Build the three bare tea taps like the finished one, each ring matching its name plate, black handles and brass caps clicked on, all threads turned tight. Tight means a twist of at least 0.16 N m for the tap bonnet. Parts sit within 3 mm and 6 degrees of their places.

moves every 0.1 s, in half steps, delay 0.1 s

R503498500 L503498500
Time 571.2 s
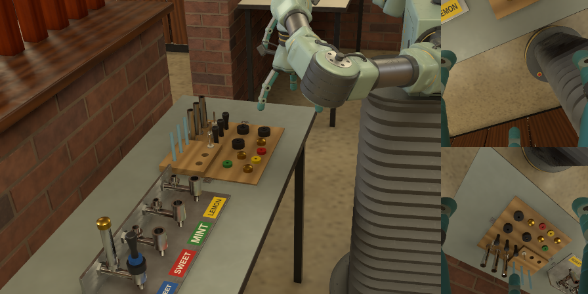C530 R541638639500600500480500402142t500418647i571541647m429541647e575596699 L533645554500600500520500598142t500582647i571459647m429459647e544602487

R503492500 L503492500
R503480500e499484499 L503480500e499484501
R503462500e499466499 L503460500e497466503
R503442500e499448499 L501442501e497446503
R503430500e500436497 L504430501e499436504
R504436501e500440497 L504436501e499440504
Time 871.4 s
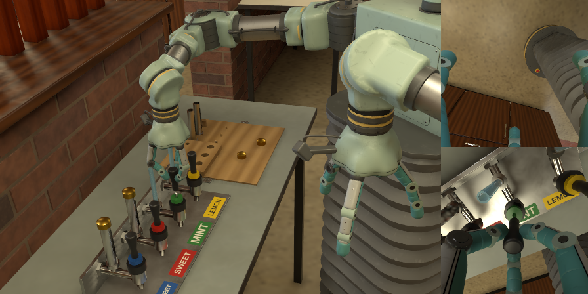C530 R458669511500600500598500521017t500483646i513508646m486508646e481604578 L542623407500600500450500587142t500582647i571459647m429459647e595581364

hold
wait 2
R503496503
hold
hold
R501498501
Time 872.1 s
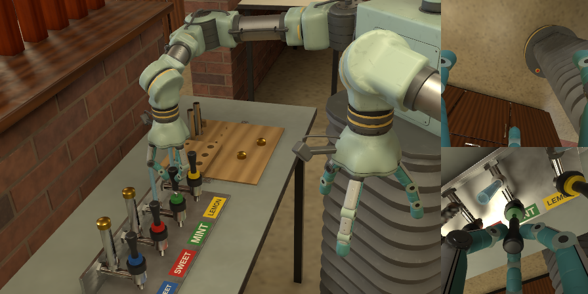C530 R458669511500600500598500521017t500483646i513508646m486508646e481604578 L542623407500600500450500587142t500582647i571459647m429459647e595581364

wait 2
R504500501t500513494i483491490m517489490
R504504501497500503500t500525485i470483476m530482476
Rt500534475i460477460m540477460
R504502501
Ri462477462
Rt500532477
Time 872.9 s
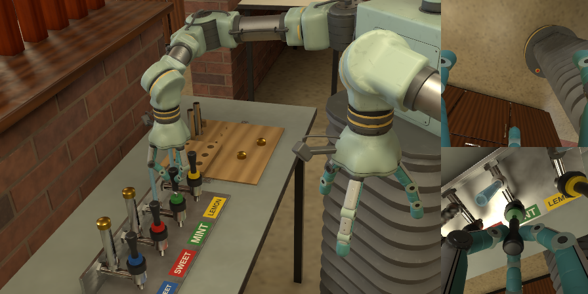C530 R458670511499600499598501520013t500485645i511508645m487507645e481605579 L542623407500600500450500587142t500582647i571459647m429459647e595581364

hold
hold
R503498500500500497500
hold
R501502501
R501506501
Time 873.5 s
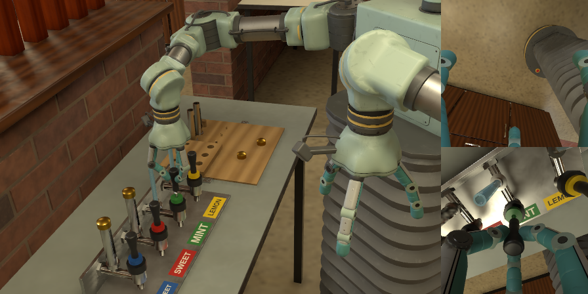C530 R458670511500600498598500521013t500485644i511508645m487507645e481605579 L542623407500600500450500587142t500582647i571459647m429459647e595581364

R501510501
R503510500
R503514500
R503518500
R503516500
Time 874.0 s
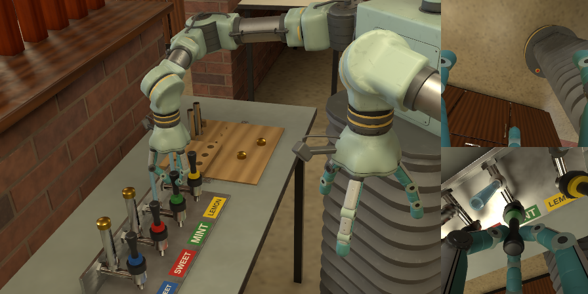C530 R458673511500600498598500521013t500485644i511508645m487507645e481606579 L542623407500600500450500587142t500582647i571459647m429459647e595581364

hold
hold
hold
R501506501
R501514501
R501522501i463475462
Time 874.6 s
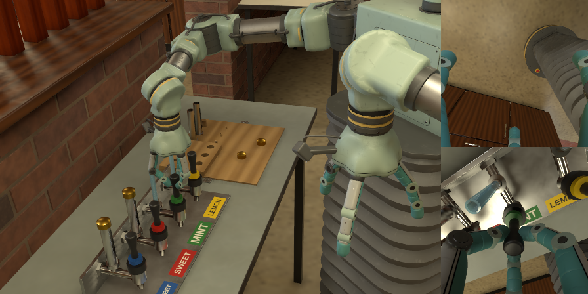C530 R458674511500600498598500520013t500485644i511508645m487507645e482607579 L542623407500600500450500587142t500582647i571459647m429459647e595581364

R504528501
R503532503i462477462m539478462
R503532503
hold
R504528504
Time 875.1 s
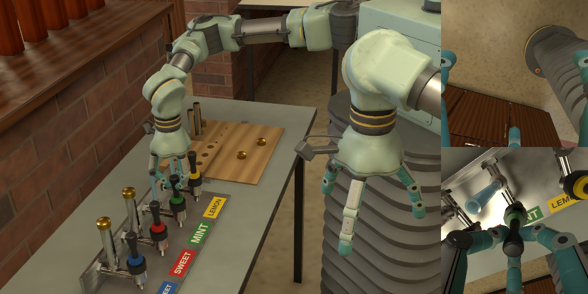C530 R458675511499600498598502520013t500485644i511508644m487507645e482608578 L542623407500600500450500587142t500582647i571459647m429459647e595581364

R503518506
R503510506
R503502506
R504498504
R504498504
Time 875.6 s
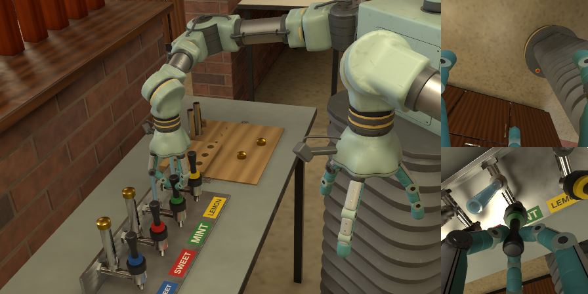C530 R458675511500600498598501521013t500485644i511508644m487507645e481608578 L542623407500600500450500587142t500582647i571459647m429459647e595581364

hold
hold
R504490501
R503482503
R501476501
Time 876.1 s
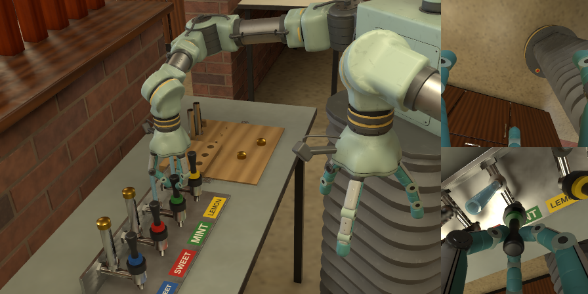C530 R458675511500600498598500521013t500485644i511508645m487507645e482607579 L542623407500600500450500587142t500582647i571459647m429459647e595581364

R501480501
R503486500
hold
hold
R503504500
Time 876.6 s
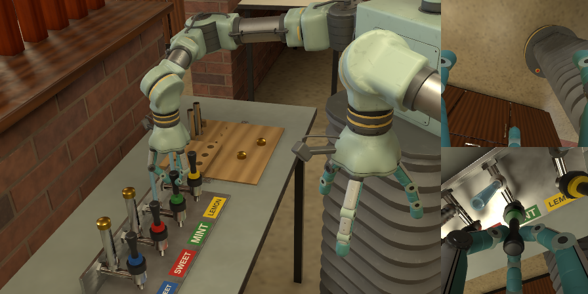C530 R458672511500600498598500521013t500485644i511508645m487507645e481606579 L541623407500600500450500587142t500582647i571459647m429459647e595581364

R503512500
R504516501
R503514500
hold
R501502501
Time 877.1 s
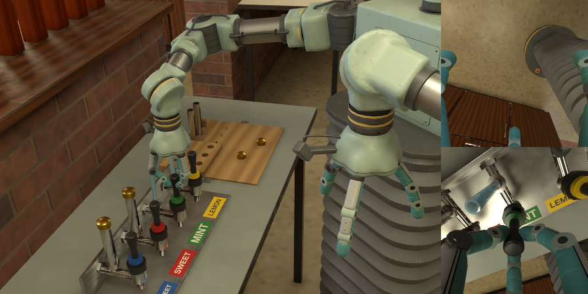C530 R458675511500600498598500521013t500485644i511508645m487507645e482607579 L542623407500600500450500587142t500582647i571459647m429459647e595581364

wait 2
R503498500t500517491i477486484m523487485
Rt500499500i499500500m501500500
R503496500t500499500i501501500m499501500
R501492501t500498500i502501500m498501500
R501476501t500497499i502501499m498501499
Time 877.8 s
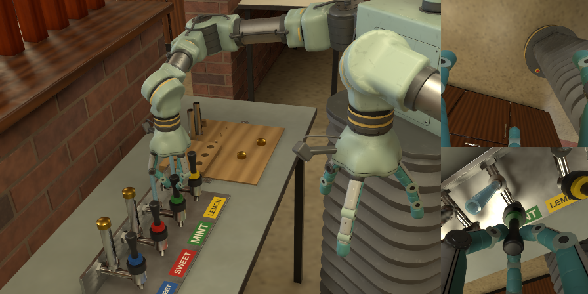C530 R458674511500600498598500520017t500483645i513509646m485508646e482607579 L542623407500600500450500587142t500582647i571459647m429459647e595581364

R503456503t500493500i508504500m494504500
R503436514500502500500t500491501i509504500m493505500
R507428534500506500500i508503501m494504501
R506436569500514500500t500497502i504501501
R507452600500520500500t500500501
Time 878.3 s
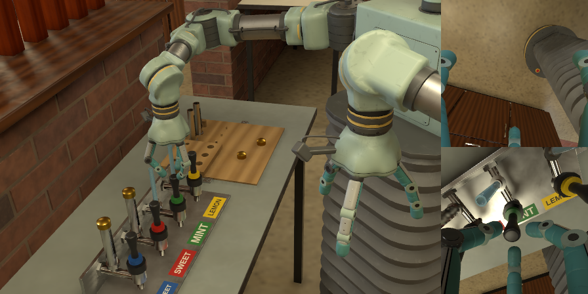C530 R458666513500600498598500519035t500474645i521513646m478512646e482603581 L542623407500600500450500587142t500582647i571459647m429459647e595581364

R506466624501526499500
R507472630501526499500
R508480631501528499500
R508490631500528500500
R509502630500528500500
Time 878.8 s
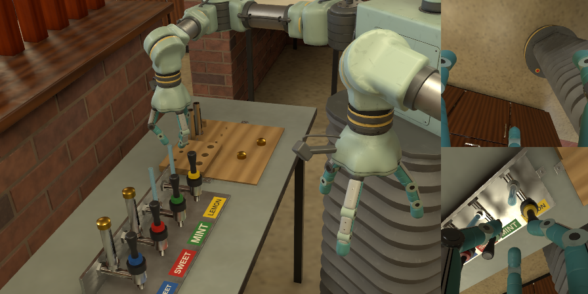C530 R459658538500600499600500502036t500474647i523513646m477513646e493599600 L542623407500600500450500587142t500582647i571459647m429459647e595581364

R509512630500526500500
R509518630501526499500
R507520630503526500500
R508522629503528500500
R508524629501526501500
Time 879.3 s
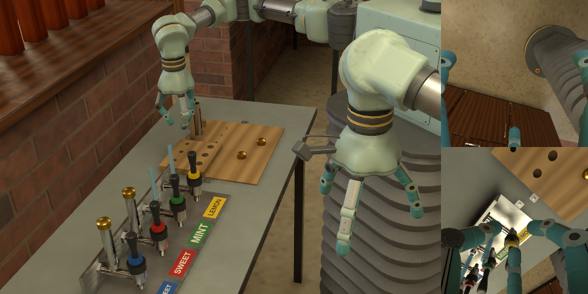C530 R460661566500600499598499482036t500474647i523513646m477513646e509598617 L542623407500600500450500587142t500582647i571459647m429459647e595581364

R508526629501526501500
R508526629500526500500e553496534
R508528629500528500500e546498527
R509528627500528500500e542502523
R509530627503526500500e534500519
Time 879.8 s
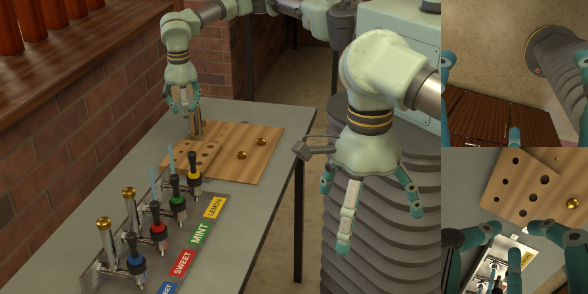C530 R460667593500600499593499463036t500474647i523513646m477513646e522596626 L542623407500600500450500587142t500582647i571459647m429459647e595581364

R509530624503526500500e526500513
R508530614501524501500e516500509
R507528600501522501500e509500505
R505530571501514501500e499502501
R504532542501508501500e491504497
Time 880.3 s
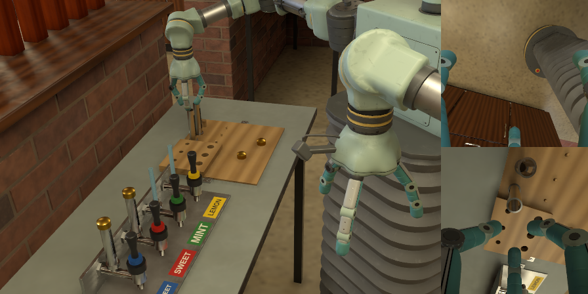C530 R461674619500600499584499447036t500474647i523513646m477513646e528596629 L542623407500600500450500587142t500582647i571459647m429459647e595581364

R502522516e490504496
Re493504499
R503500500
hold
hold
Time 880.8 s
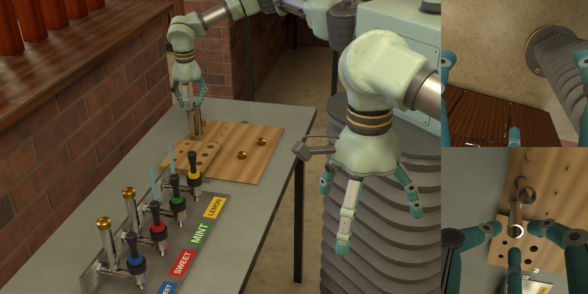C530 R461679624500600500583500444036t500474647i523513646m477513646e528596629 L541623407500600500450500587142t500582647i571459647m429459647e595581364

hold
hold
R503496497
hold
hold
R504496498
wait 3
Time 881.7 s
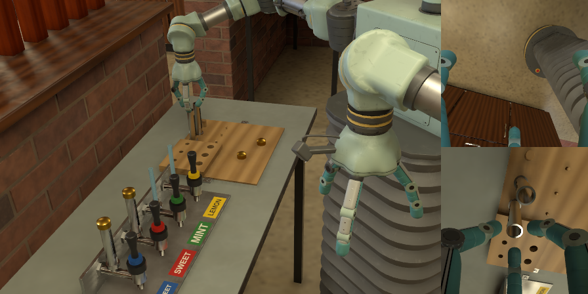C530 R461679624500600500583500444036t500474647i523513646m477513646e528596629 L542623407500600500450500587142t500582647i571459647m429459647e595581364

R503508500
R504524498
R503550497
R503570497
R501584499
R503584500
